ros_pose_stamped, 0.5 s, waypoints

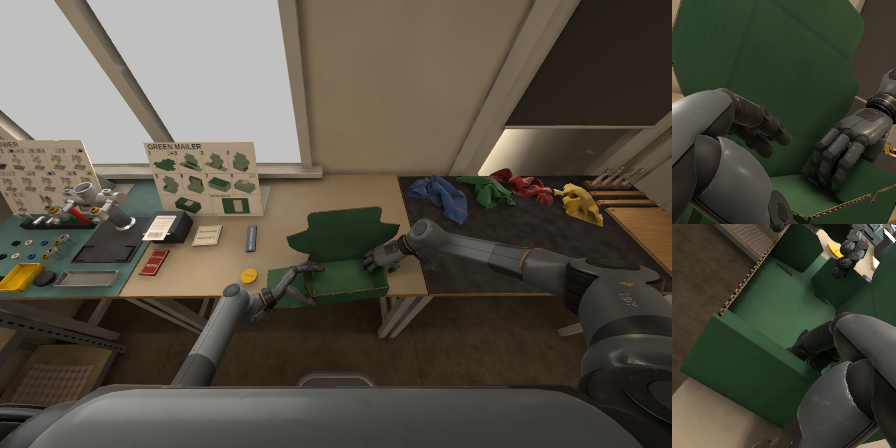R 477 -156 833, 1 1 -100, -4 100 1, 58, tips 17 11 124, 27 84 125, 6 86 124, -16 87 121. L 410 60 874, 0 -94 -35, -92 15 -37, 87, tips 17 9 123, 28 -94 125, 6 -95 125, -17 -93 121. Base. Head 0 52. Camera 124 0 1547, 62 0 -79, 0 -100 0
right_pose: {position: {x: 0.4767, y: -0.1558, z: 0.8330}, orientation: {x: -0.020, y: 1.000, z: 0.004, w: 0.006}}
right_gripper: {position: 0.0579}
right_thumb: {thumb_x: 0.0171, thumb_y: 0.0109, thumb_z: 0.1240}
right_index: {index_x: 0.0270, index_y: 0.0843, index_z: 0.1251}
right_middle: {middle_x: 0.0056, middle_y: 0.0863, middle_z: 0.1244}
right_ring: {ring_x: -0.0162, ring_y: 0.0868, ring_z: 0.1212}
left_pose: {position: {x: 0.4098, y: 0.0604, z: 0.8736}, orientation: {x: 0.449, y: -0.689, z: 0.475, w: 0.313}}
left_gripper: {position: 0.0870}
left_thumb: {thumb_x: 0.0175, thumb_y: 0.0092, thumb_z: 0.1231}
left_index: {index_x: 0.0278, index_y: -0.0937, index_z: 0.1253}
left_middle: {middle_x: 0.0056, middle_y: -0.0948, middle_z: 0.1248}
left_ring: {ring_x: -0.0167, ring_y: -0.0927, ring_z: 0.1208}
base: {forward: 0.0000, left: 0.0000, turn_left: 0.000}
head: {pan: -0.001, tilt: 0.908}

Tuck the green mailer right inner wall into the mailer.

right_pose: {position: {x: 0.4777, y: -0.1579, z: 0.8318}, orientation: {x: -0.019, y: 1.000, z: 0.004, w: 0.005}}
right_gripper: {position: 0.0414}
right_thumb: {thumb_x: 0.0171, thumb_y: 0.0207, thumb_z: 0.1230}
right_index: {index_x: 0.0257, index_y: 0.0750, index_z: 0.1242}
right_middle: {middle_x: 0.0056, middle_y: 0.0790, middle_z: 0.1245}
right_ring: {ring_x: -0.0162, ring_y: 0.0861, ring_z: 0.1212}
left_pose: {position: {x: 0.4094, y: 0.0614, z: 0.8697}, orientation: {x: 0.453, y: -0.684, z: 0.472, w: 0.323}}
left_gripper: {position: 0.0847}
left_thumb: {thumb_x: 0.0164, thumb_y: 0.0076, thumb_z: 0.1239}
left_index: {index_x: 0.0275, index_y: -0.0928, index_z: 0.1255}
left_middle: {middle_x: 0.0056, middle_y: -0.0950, middle_z: 0.1248}
left_ring: {ring_x: -0.0164, ring_y: -0.0895, ring_z: 0.1214}
head: {pan: -0.002, tilt: 0.908}
